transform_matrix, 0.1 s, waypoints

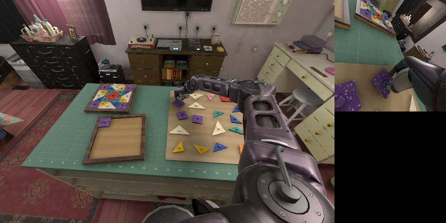R 585 -361 890, 0 0 -100, 95 30 0, 2, tips 13 29 104, 14 50 105, 5 37 60, -8 34 53, -18 33 48. Base. Head -28 48. Camera 115 -35 1422, 59 -32 -74, -47 -88 0
matrix: -0.300 0.954 -0.001 0.585 0.954 0.300 -0.003 -0.361 -0.002 -0.002 -1.000 0.890; gripper: 0.002; thumb: 0.013 0.029 0.104; index: 0.014 0.050 0.105; middle: 0.005 0.037 0.060; ring: -0.008 0.034 0.053; little: -0.018 0.033 0.048
base: 0.000 0.000 0.000
head: -0.487 0.836

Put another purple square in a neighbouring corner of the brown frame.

matrix: -0.299 0.954 -0.003 0.585 0.954 0.299 0.001 -0.356 0.002 -0.003 -1.000 0.904; gripper: 0.000; thumb: 0.013 0.034 0.103; index: 0.014 0.045 0.104; middle: 0.005 0.037 0.059
base: 0.000 0.001 0.000
